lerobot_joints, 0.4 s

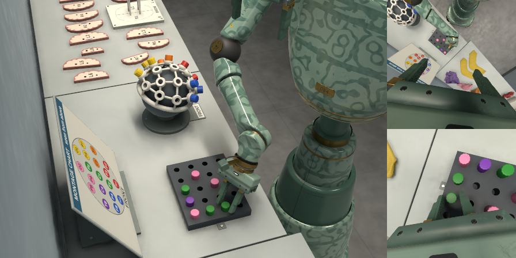R joints 39 15 -82 73 30 -69 -84, 459 -70 845, 50 0 -87, 0 -100 0, 37. L joints 130 -6 -102 63 -88 116 -152, 405 -74 1413, 0 0 -100, 0 100 0, 110. Torso joints 509. Base. Camera 1180 427 1959, -55 -48 -69, -67 74 2
{"right_j1.pos": 38.7, "right_j2.pos": 15.3, "right_j3.pos": -82.4, "right_j4.pos": 73.0, "right_j5.pos": 30.2, "right_j6.pos": -69.4, "right_j7.pos": -83.9, "right_grip.pos": 33, "left_j1.pos": 130.3, "left_j2.pos": -6.1, "left_j3.pos": -101.7, "left_j4.pos": 63.2, "left_j5.pos": -87.7, "left_j6.pos": 116.4, "left_j7.pos": -151.9, "left_grip.pos": 100, "t1.pos": 509.0, "forward.pos": 0.0, "left.pos": 0.0, "turn_left.pos": 0.0}

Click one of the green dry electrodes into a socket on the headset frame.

{"right_j1.pos": 38.8, "right_j2.pos": 15.2, "right_j3.pos": -82.4, "right_j4.pos": 72.8, "right_j5.pos": 30.2, "right_j6.pos": -69.3, "right_j7.pos": -84.0, "right_grip.pos": 10, "left_j1.pos": 130.3, "left_j2.pos": -6.1, "left_j3.pos": -101.7, "left_j4.pos": 63.2, "left_j5.pos": -87.7, "left_j6.pos": 116.4, "left_j7.pos": -151.9, "left_grip.pos": 100, "t1.pos": 509.0, "forward.pos": 0.0, "left.pos": -0.1, "turn_left.pos": 0.0}
